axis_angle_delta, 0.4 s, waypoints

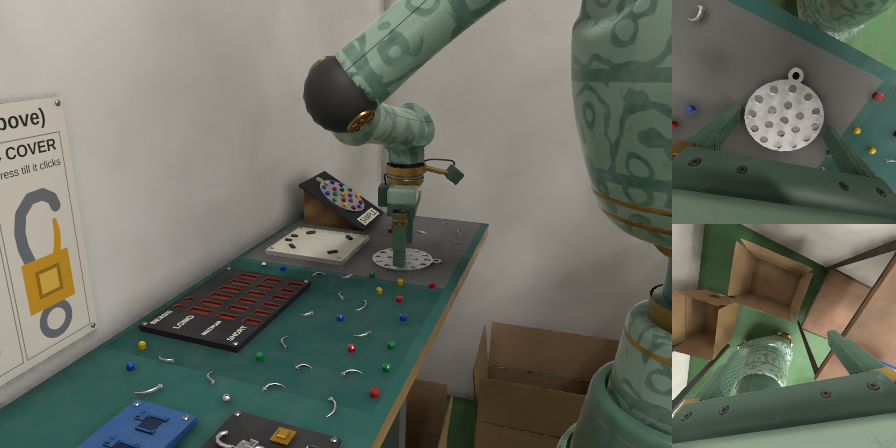R 479 -268 153, 0 0 -100, 0 -100 0, 110. L 335 309 26, 0 0 -100, -90 43 0, 110. Base. Camera -585 639 392, 93 -21 -31, -22 -97 -1

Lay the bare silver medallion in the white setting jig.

right position: 0.0 0.0 0.0
left position: 0.0 0.1 -1.3; rotation: -0.01 -0.90 0.43 0.1
base: 0.0 0.0 0.0
